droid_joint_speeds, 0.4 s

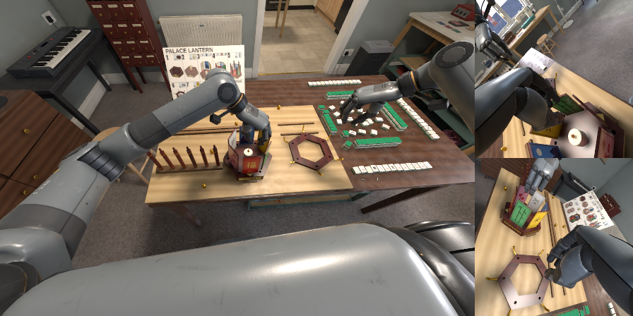R joints -13 76 27 109 107 -80 -45, 452 -443 267, 1 0 -100, 57 82 1, 11, tips 17 33 123, 25 60 125, 6 60 124, -13 40 67. L joints 58 27 -52 103 87 -73 -34, 456 -123 211, -1 -5 -100, 33 94 -5, 19, tips 17 -29 124, 25 -64 125, 6 -65 125, -13 -40 67. Torso joints 646. Base. Head -8 58. Camera 119 -11 646, 53 -8 -84, -14 -99 0

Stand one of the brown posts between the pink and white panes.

[0.00, 0.00, 0.00, 0.00, 0.00, 0.00, 0.00, 0.89, 0.000, 0.000, 0.000, 0.000, 0.000, 0.000, 0.000, 0.000, 0.000, 0.000, 0.000, 0.000, -0.44, 0.67, 0.13, 0.75, -0.68, 0.23, 1.16, 0.80, 0.000, 0.000, 0.000, 0.000, 0.000, 0.000, 0.000, 0.000, 0.000, 0.000, 0.000, 0.000, 0.000, 0.000, 0.000, 0.000, 0.00, 0.00]
